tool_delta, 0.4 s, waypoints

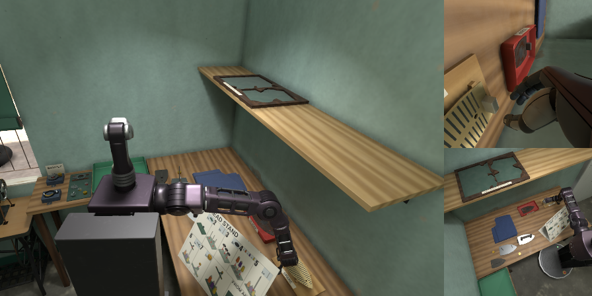R 391 976 743, 64 71 31, -43 0 90, 22, tips 13 22 105, 20 56 106, 6 57 105, -9 34 55, -18 33 50. Base. Camera 1048, 4 51 86, 100 -8 0

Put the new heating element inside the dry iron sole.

R527501526500500500500t500499500i501501499m500500500r500500499l501500499 B500500500
